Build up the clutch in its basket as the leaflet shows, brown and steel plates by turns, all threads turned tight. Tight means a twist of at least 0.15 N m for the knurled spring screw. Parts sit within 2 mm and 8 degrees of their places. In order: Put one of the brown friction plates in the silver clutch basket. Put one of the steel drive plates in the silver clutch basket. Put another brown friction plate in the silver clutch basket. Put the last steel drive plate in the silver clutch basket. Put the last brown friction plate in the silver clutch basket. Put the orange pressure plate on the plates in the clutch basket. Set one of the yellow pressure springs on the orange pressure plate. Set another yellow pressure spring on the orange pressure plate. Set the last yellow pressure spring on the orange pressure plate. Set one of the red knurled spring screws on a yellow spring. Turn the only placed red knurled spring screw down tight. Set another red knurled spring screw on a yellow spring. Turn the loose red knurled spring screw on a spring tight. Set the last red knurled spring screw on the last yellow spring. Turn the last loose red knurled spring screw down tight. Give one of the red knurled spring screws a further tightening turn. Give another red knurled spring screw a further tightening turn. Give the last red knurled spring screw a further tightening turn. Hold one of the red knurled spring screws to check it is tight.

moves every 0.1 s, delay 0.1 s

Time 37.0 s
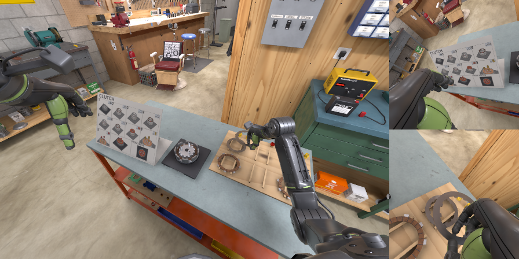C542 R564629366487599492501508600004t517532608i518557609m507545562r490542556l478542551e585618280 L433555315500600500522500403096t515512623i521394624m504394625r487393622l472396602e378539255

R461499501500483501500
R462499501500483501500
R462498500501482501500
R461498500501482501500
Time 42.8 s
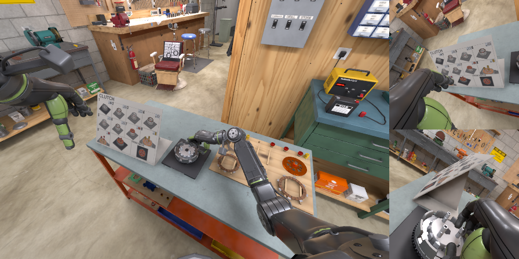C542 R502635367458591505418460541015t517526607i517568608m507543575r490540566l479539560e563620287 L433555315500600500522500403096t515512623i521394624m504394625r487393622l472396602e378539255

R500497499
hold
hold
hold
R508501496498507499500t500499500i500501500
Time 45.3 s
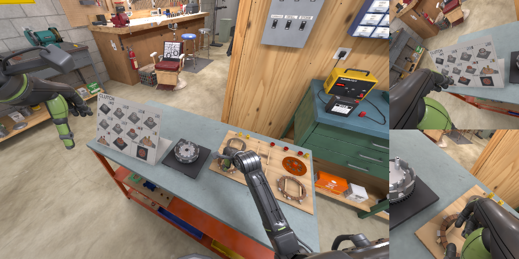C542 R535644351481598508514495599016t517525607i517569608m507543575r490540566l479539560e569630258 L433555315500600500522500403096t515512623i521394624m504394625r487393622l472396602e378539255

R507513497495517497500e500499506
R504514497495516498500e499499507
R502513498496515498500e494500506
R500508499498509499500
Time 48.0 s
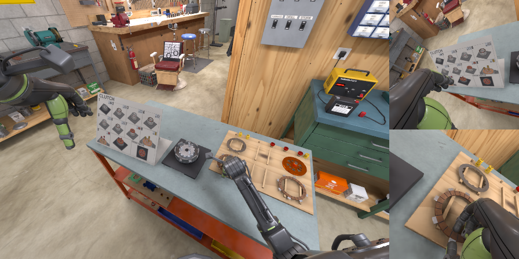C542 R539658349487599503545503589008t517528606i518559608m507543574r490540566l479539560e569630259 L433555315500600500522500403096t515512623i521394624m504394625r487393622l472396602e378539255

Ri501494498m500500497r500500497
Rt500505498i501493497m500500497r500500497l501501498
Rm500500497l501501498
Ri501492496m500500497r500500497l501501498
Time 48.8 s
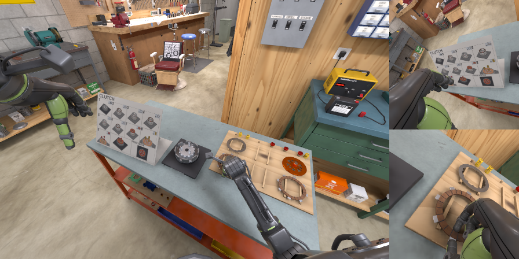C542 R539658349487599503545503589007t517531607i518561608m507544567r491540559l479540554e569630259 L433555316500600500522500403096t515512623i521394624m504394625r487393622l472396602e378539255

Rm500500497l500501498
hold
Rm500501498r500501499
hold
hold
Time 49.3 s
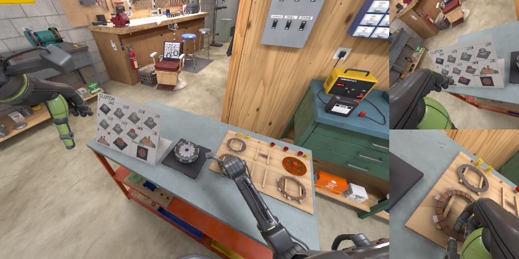C542 R539658349487599503545503589007t517531607i518561608m507544563r490541557l478541552e569630259 L433555316500600500522500403096t515512623i521394624m504394625r487393622l472396602e378539255

R501490499r500501499l500501499
R501480500
R501475500
R500477500
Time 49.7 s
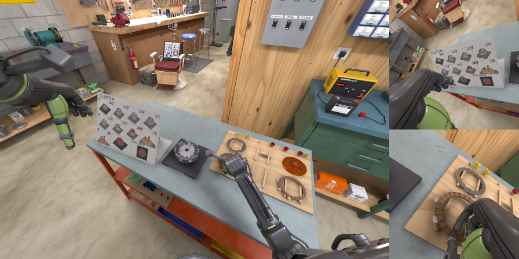C542 R539653349487599503545503589007t517531607i518561609m507545563r490542556l478542551e569630260 L433555315500600500522500403096t515512623i521394624m504394625r487393622l472396602e378539255

R500486500
hold
R501498499
hold
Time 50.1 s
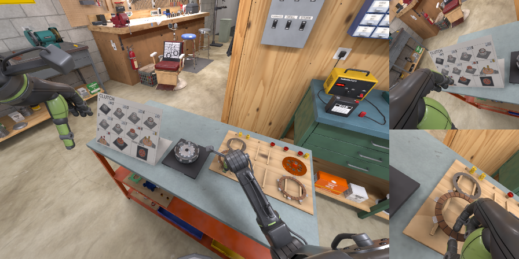C542 R539648349487599503545503589007t517531607i518561609m507545563r490542556l478542551e568629262 L433555315500600500522500403096t515512623i521394624m504394625r487393622l472396602e378539255

R501497499
R500490499
R500481500500499500500
R500477500500493501500
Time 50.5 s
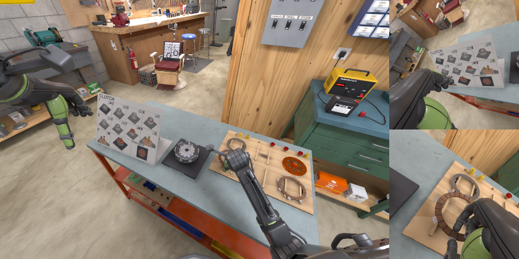C542 R539646349487599503545503589007t517531607i518561609m507545563r490542556l478542551e568629263 L433555315500600500522500403096t515512623i521394624m504394625r487393622l472396602e378539255

R501476500500486501500i502492495r500501500
R501476501500483501500
R500477501500482501500
R498480501500482502500
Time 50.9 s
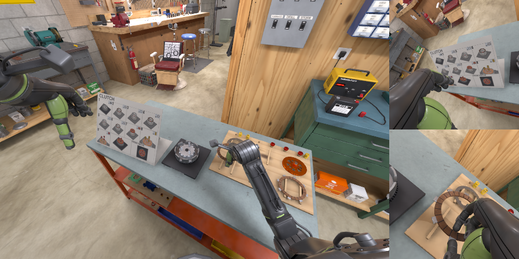C542 R539636349486599500526504597007t517531607i518561608m507545563r490543556l478542551e572627267 L433555315500600500522500403096t515512623i521394624m504394625r487393622l472396602e378539255

R495482503501482502500e514492513
R491487505501482502500
R488490506500482501500
R484494507500482501500
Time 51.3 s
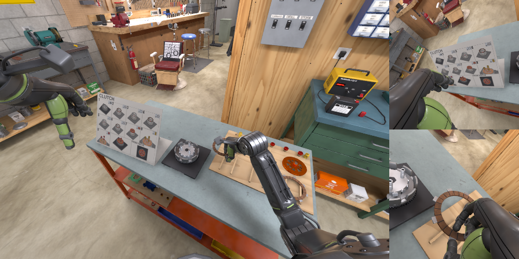C542 R536629351485599496499504600007t517531607i519561608m507545563r490543556l478542551e577624273 L433555315500600500522500403096t515512623i521394624m504394625r487393622l472396602e378539255

R481496509501482502500
R480498509501482502500
R480499509500483502500
R480499510500483501500
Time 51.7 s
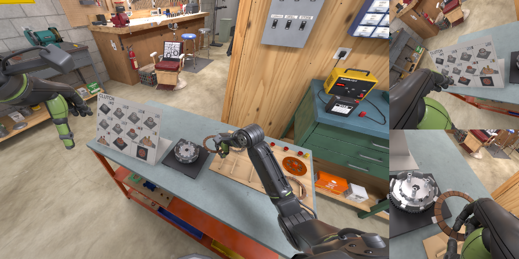C542 R528628354485599492472503596007t517531607i519561608m507545563r490543556l478542551e577621279 L433555315500600500522500403096t515512623i521394624m504394625r487393622l472396602e378539255

R479499510501482501500
R479499509501482502500
R479499509501482502500
R479499509501482502500
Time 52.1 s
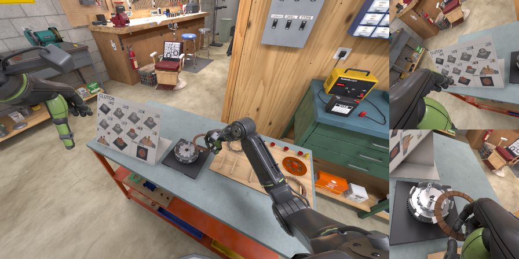C542 R519628359486598488448503585007t517531607i519561608m507545563r490543556l478542551e574618286 L433555315500600500522500403096t515512623i521394624m504394625r487393622l472396602e378539255

R479499509500482501500
R479499509500482501500
R480499509501482502500
R481501508501482502500
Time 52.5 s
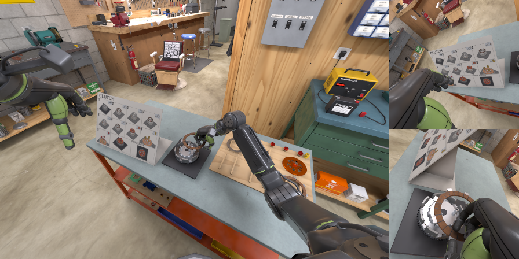C542 R510628363488598485426502568007t517531607i519561608m507545563r490543556l478542551e570613295 L433555315500600500522500403096t515512623i521394624m504394625r487393622l472396602e378539255

R483503507501483501500
R489508504500484501500
R495510501500486501500
R499507500501492501500
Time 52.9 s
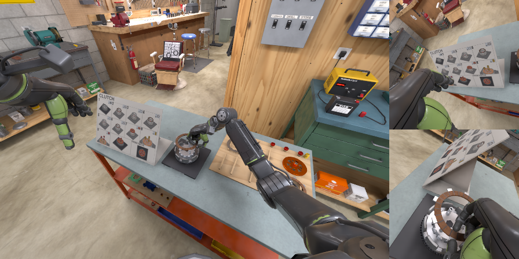C542 R504631366490598482412500547007t517531607i519561608m507545563r490543556l478542551e564608301 L433555315500600500522500403096t515512623i521394624m504394625r487393622l472396602e378539255

hold
hold
hold
R501507499500503498500
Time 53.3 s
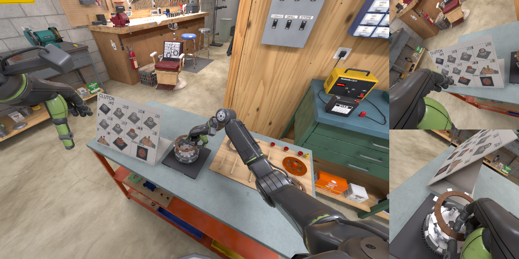C542 R503632366491598483410499543007t517531607i519561608m507545563r490543556l478542551e563608302 L433555315500600500522500403096t515512623i521394624m504394625r487393622l472396602e378539255

R502515499500504497500
R501518499500503498500
R501518499
R501516499
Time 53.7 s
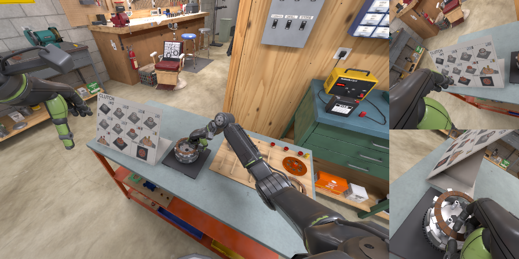C542 R504639366493598483412502547007t517531607i519561608m507545563r490543556l478542551e563609300 L433555315500600500522500403096t515512623i521394624m504394625r487393622l472396602e378539255

R501513498
R500510498
R500507499
R501503499
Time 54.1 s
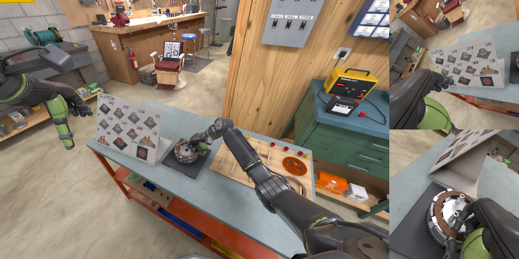C542 R504644366493598483412502547007t517531607i519561608m507545563r490543556l478542551e563611299 L433555315500600500522500403096t515512623i521394624m504394625r487393622l472396602e378539255

R501500499
hold
hold
Rt500502498i500496498
Rt501500500i500499500
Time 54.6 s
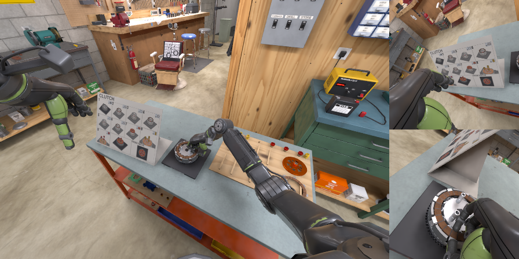C542 R504645366493598483412502547007t517531607i519561608m507545563r490543556l478542551e563611299 L433555315500600500522500403096t515512623i521394624m504394625r487393622l472396602e378539255

Rt500498500i500502500
Rt500495500i500504500
Rt499493500i499509499m500499503r500499502l500499501
Rt499495500m500499506r500497503l501497503
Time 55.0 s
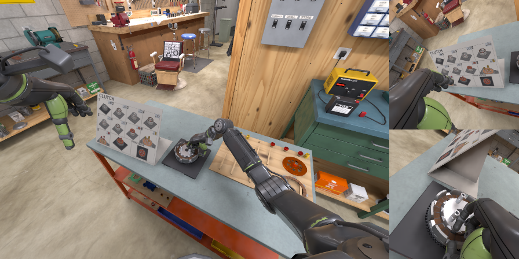C542 R504645366493598483412502547011t518528607i518564609m507545563r490543556l478542551e563611299 L433555315500600500522500403096t515512623i521394624m504394625r487393622l472396602e378539255

Ri499504500r500498506l500499504
Rm500500506r500499504l500499503
R501492499t500501500m500500506r500500503l501499506
R500481500r500500502
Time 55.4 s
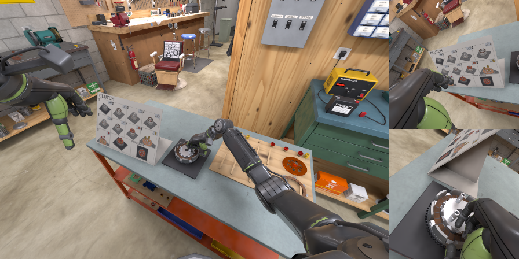C542 R504645366493598483412502547017t517524607i517569608m507543570r490541561l478540555e563611299 L433555315500600500522500403096t515512623i521394624m504394625r487393622l472396602e378539255

R500471500i500500499r500500502
R501468499r500500502
R501474499r500500502
R501487500r500500502
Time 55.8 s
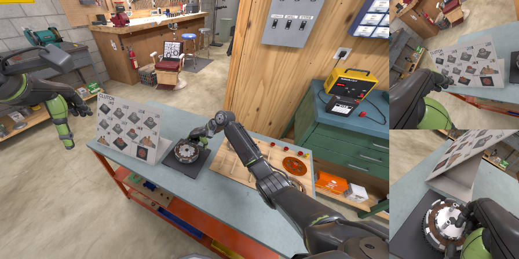C542 R504633366493598483412502547016t517525607i517569607m507543574r490540564l479539559e564609301 L433555315500600500522500403096t515512623i521394624m504394625r487393622l472396602e378539255

Rr500500502
R501499499
hold
R506500500500503500500t500502499i500499500
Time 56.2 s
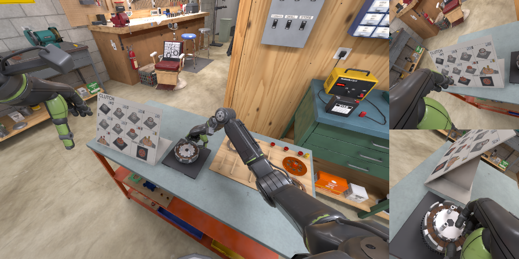C542 R504632366493598483412502547016t517525607i517569607m507543574r490540566l479539559e564608302 L433555315500600500522500403096t515512623i521394624m504394625r487393622l472396602e378539255

R515503503500510500500t500504498i500496499m500500498r500500498l500501499
R523505505500515499500t500501500i500499500m499500500r499500500l500501500
R527505505500517499500t500499500m499500501
R528505506500518499500t500498501m500500502r500500501l500500501
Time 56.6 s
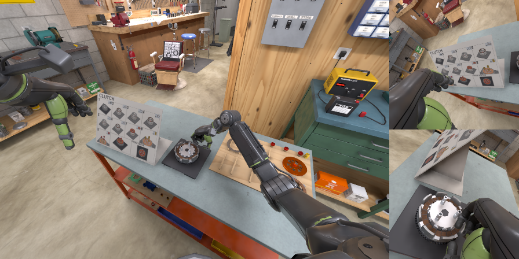C542 R511633368491598484420503560013t517528606i517567607m506543573r490540565l479539559e567609299 L433555315500600500522500403096t515512623i521394624m504394625r487393622l472396602e378539255

R527506506500518499500
R527506506499518499500
R527505505499518499500e507506490
R527505505500517499500e506506490
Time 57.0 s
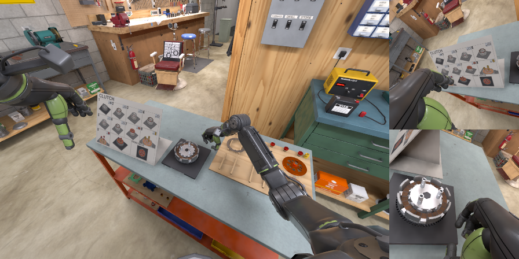C542 R522636371488598486439504579015t517526606i517568607m506543574r490540566l479539560e573612295 L433555315500600500522500403096t515512623i521394624m504394625r487393622l472396602e378539255

R527506505500517499500
R527506506500518498500
R527506506500518498500
R527506505500518499500
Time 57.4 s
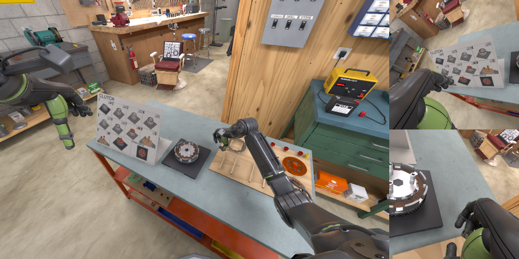C542 R533639374487598489463505593015t517526607i517568607m506543574r490540566l479539560e576615290 L433555315500600500522500403096t515512623i521394624m504394625r487393622l472396602e378539255

R527506505499517499500
R527506505499517498500
R526505506500518498500
R525506505500518499500
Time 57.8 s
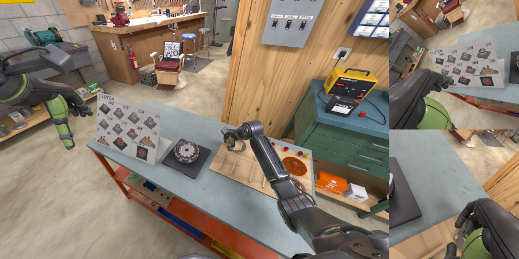C542 R544642377486599492488507599015t517526607i517568607m506543574r490540566l479539560e578616287 L433555315500600500522500403096t515512623i521394624m504394625r487393622l472396602e378539255

R524507504500518499500
R522510504500518498500
R517513503500517498500
R511516501499516499500
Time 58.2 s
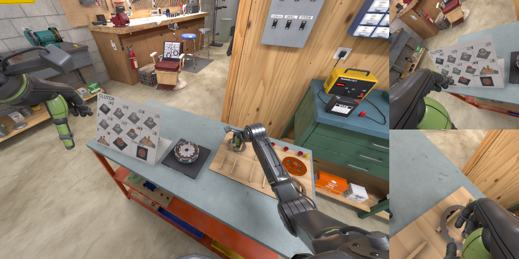C542 R554646380485599496515507599015t517526607i517568607m506543574r490540566l479539560e578617286 L433555315500600500522500403096t515512623i521394624m504394625r487393622l472396602e378539255

R506517500499515499500
R503513499500511499500
R500506499
R500500499
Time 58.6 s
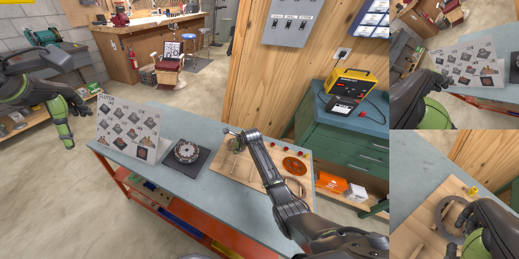C542 R557653380485599497534507594015t517526607i517568607m506543574r490540566l479539560e574619284 L433555315500600500522500403096t515512623i521394624m504394625r487393622l472396602e378539255

hold
hold
R502505499
R503510499
R503511499
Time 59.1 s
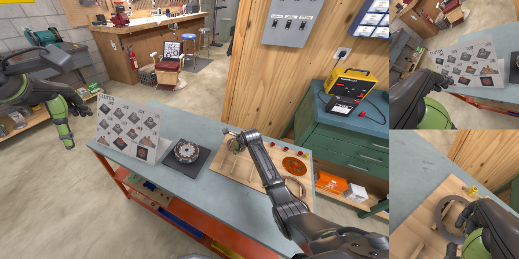C542 R557654380486599498534507594015t517526607i517568607m506543574r490540566l479539560e574619284 L433555315500600500522500403096t515512623i521394624m504394625r487393622l472396602e378539255

R501508500
R500505499
R500501499
hold
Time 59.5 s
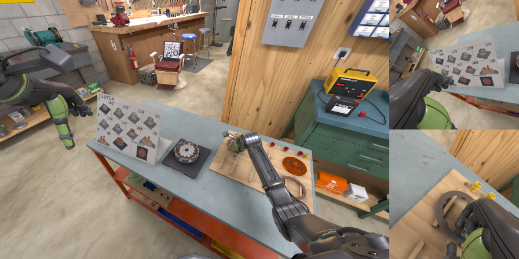C542 R557658380486599498534507594015t517526607i517568607m506543574r490540566l479539560e574620283 L433555315500600500522500403096t515512623i521394624m504394625r487393622l472396602e378539255

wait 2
Rt501505500i501495501
hold
Ri500495500
Rt500502500i500494500
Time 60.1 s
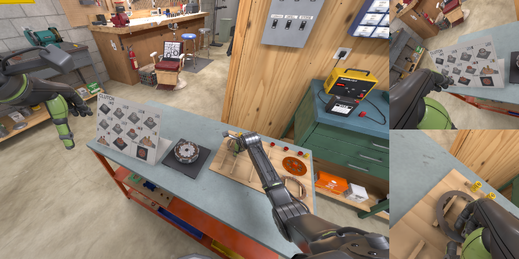C542 R558658380486599498534507594010t518529607i518565608m506543574r490540566l479539560e574620283 L433555315500600500522500403096t515512623i521394624m504394625r487393622l472396602e378539255

Rt500501500
Rt500502500i501495500
Rt500503500i501494500
Rt500504500i501494500
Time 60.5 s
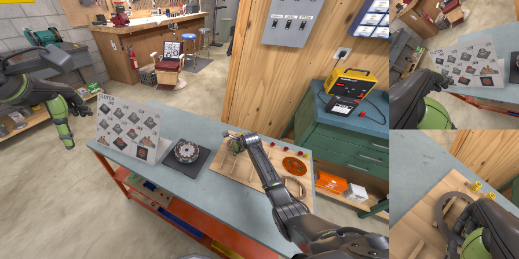C542 R558658380486599498534507594005t518532607i518559608m507543574r490540566l479539560e574620283 L433555315500600500522500403096t515512623i521394624m504394625r487393622l472396602e378539255

Rt500501498i500498498
Rt501505496i501495496m500500497r500500498l500500498
Rt501509494i501493494r500500497
Rm500500497l501500497
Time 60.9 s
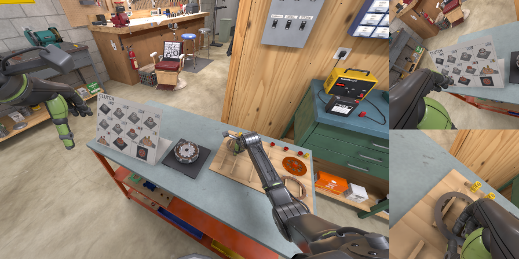C542 R558658380486599498534507594004t518532607i519557608m507543574r490540566l479539559e574620283 L433555315500600500522500403096t515512623i521394624m504394625r487393622l472396602e378539255

Ri502492495m500500497r500500497
Rm500500497r500500497l501501498
Rm500500497l500500498
Rm500500497r500500497l500500498
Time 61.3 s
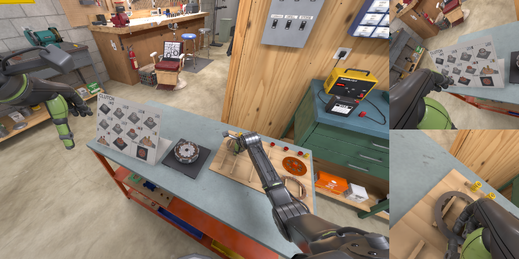C542 R558658380486599498534507594003t518533607i519558608m507544570r490540562l479540556e574620283 L433555315500600500522500403096t515512623i521394624m504394625r487393622l472396602e378539255

hold
Rm500500497r500501497l500501498
hold
R500497499i501491496m500500497r500501498l500501498
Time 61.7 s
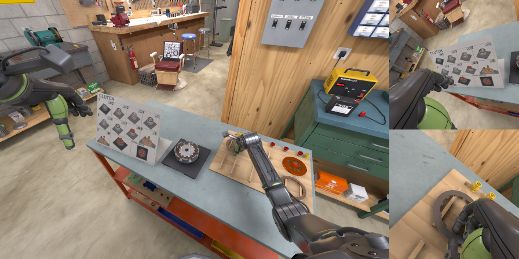C542 R558658380486599498534507594003t518533607i519558608m507544566r490541558l479540553e574620283 L433555315500600500522500403096t515512623i521394624m504394625r487393622l472396602e378539255

R500489499
R501479500m500501498r499501498l500501498
R501475500
R501477500
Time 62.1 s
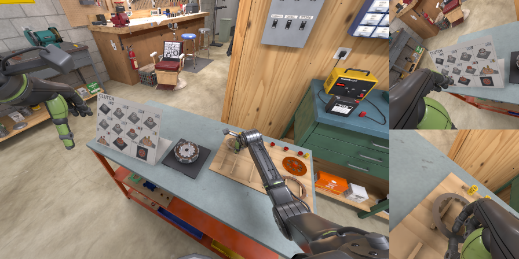C542 R558652380486599498534507594003t517534606i519558609m507544563r490542556l478541551e574619284 L433555315500600500522500403096t515512623i521394624m504394625r487393622l472396602e378539255

R500486499t502506497i501492495r500501500
R500494499t501502498i500495496m500500501r500501501l500500501
Rt501501499i500496497m500500503r500500502l501499502
Rm500499504r500499503l501499503
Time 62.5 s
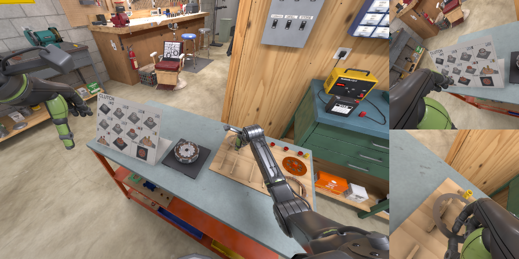C542 R558648380486599498534507594003t518534606i519559609m507545563r490543557l478542551e575618285 L433555315500600500522500403096t515512623i521394624m504394625r487393622l472396602e378539255

hold
Rm500500502r500499502l500499502
Rm500500502r500500502
R499499499
hold
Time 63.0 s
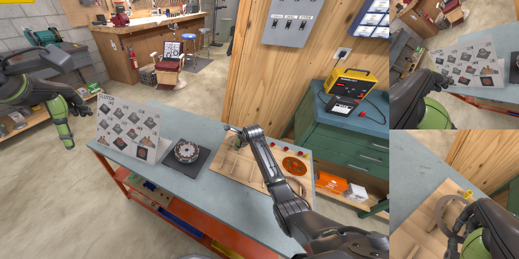C542 R558648380486599498533507594003t518534606i518559608m507544568r490541560l478540555e575618285 L433555315500600500522500403096t515512623i521394624m504394625r487393622l472396602e378539255

hold
hold
R501491499
R501483500
R500476500501495500500
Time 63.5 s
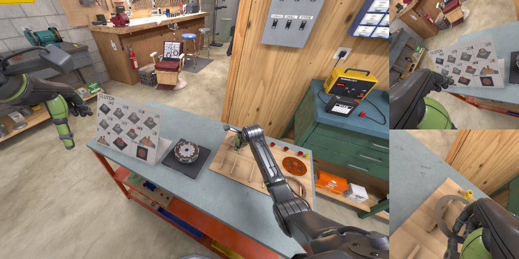C542 R557647380486599497533507594003t518534606i518559608m507544568r490541561l478540555e574618285 L433555315500600500522500403096t515512623i521394624m504394625r487393622l472396602e378539255

R499472500502488501500
R499471499502484501500
R497472499502483501500
R491477498502483501500
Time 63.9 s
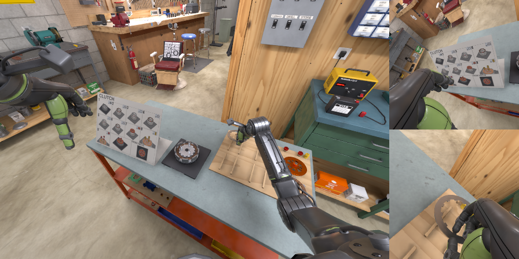C542 R557636380485599497519505598003t518534606i518559608m507544568r490541561l478540555e578616288 L433555315500600500522500403096t515512623i521394624m504394625r487393622l472396602e378539255

R485482496502482501500
R478490494502482501500
R473495493502483501500
R469497492502483502500
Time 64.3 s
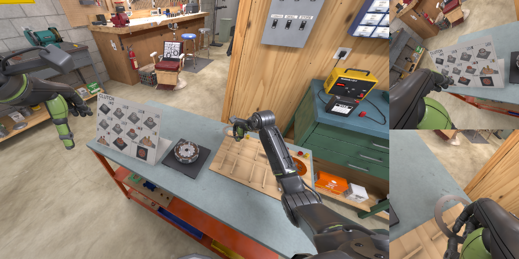C542 R551629379485599496493503600003t518534606i518559608m507544568r490541561l478540555e580613290 L433555315500600500522500403096t515512623i521394624m504394625r487393622l472396602e378539255

R469498492502482502500
R469499492502482501500
R469499492502482501500
R468498492502482502500
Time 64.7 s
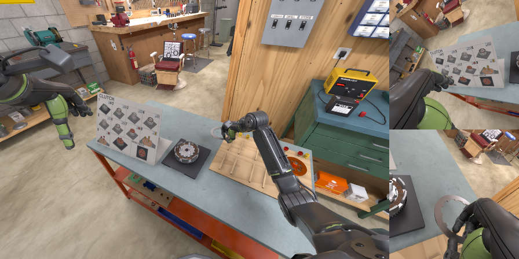C542 R538629376485599495467500594003t518534606i518559608m507544568r490541561l478540555e578613291 L433555315500600500522500403096t515512623i521394624m504394625r487393622l472396602e378539255

R469498492502483502500
R469499492502483501500
R469499491502482501500
R469499491502482502500
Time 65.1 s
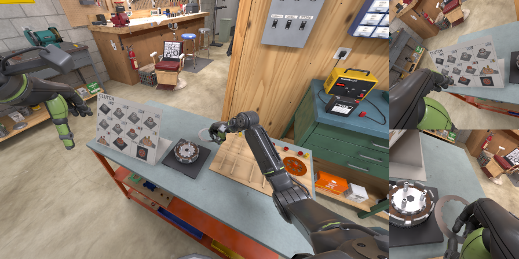C542 R524629372485599494443497582003t518534606i518559608m507544568r490541561l478540555e575613293 L433555315500600500522500403096t515512623i521394624m504394625r487393622l472396602e378539255

R469498492502483502500
R470498492502483501500
R471499492502483501500
R476502493502484501500
